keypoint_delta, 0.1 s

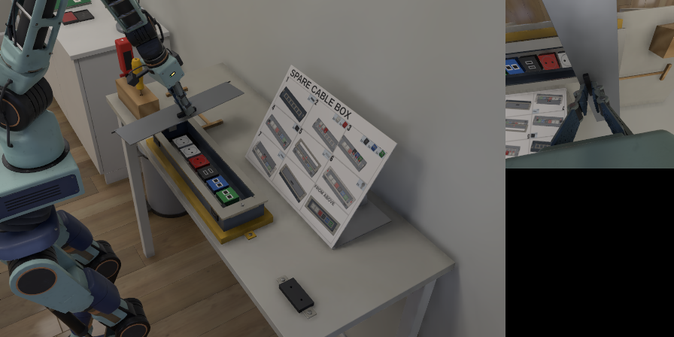R -187 811 1255, 29 93 23, -64 2 77, 11. Base. Camera 974, 0 64 77, 100 0 0

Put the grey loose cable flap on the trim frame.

R495499490498500495518500481 B500500500
